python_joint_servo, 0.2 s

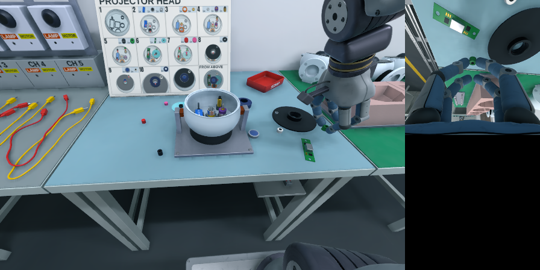R joints 12 -13 131 -27 56 -7, 608 -161 821, 6 -39 -92, 99 15 0, 10, tips 18 -12 147, 18 14 147, -18 9 145, -18 -9 145. Torso joints 95. Base. Head -4 43. Camera 317 184 1071, 73 -5 -68, -7 -100 0
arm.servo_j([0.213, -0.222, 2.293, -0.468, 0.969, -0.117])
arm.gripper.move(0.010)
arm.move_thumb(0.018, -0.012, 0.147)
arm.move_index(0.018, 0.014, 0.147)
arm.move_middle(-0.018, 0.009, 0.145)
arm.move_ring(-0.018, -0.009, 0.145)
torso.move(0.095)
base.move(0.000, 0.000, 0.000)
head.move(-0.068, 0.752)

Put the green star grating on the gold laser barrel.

arm.servo_j([0.067, -0.244, 2.270, -0.454, 1.005, -0.155])
arm.gripper.move(0.000)
arm.move_thumb(0.018, -0.009, 0.146)
arm.move_index(0.018, 0.009, 0.145)
arm.move_middle(-0.018, 0.010, 0.145)
arm.move_ring(-0.018, -0.010, 0.145)
head.move(-0.070, 0.752)
